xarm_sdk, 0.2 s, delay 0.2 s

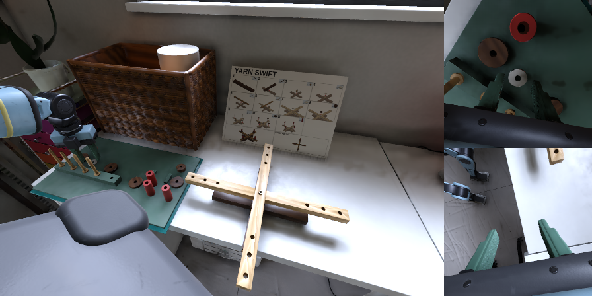R 539 -210 180, -14 33 -93, 92 39 0, 62. L 271 728 41, 0 1 -100, 79 -61 0, 42. Base. Head 39 41. Camera 202 53 510, 58 48 -66, 64 -77 0
right.set_servo_cartesian([539.4, -209.8, 180.2, 180.0, -20.8, 112.9])
right.set_gripper_position(482)
left.set_servo_cartesian([270.7, 727.9, 41.2, -179.8, -0.4, 52.3])
left.set_gripper_position(322)
base.move(0.0, 0.0, 0.0)
head.move(39.4, 41.4)

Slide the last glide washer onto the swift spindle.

right.set_servo_cartesian([539.5, -209.7, 180.1, 180.0, -20.8, 112.9])
left.set_servo_cartesian([270.2, 727.3, 24.9, -179.7, -0.4, 52.3])
base.move(-0.1, 0.2, 0.0)
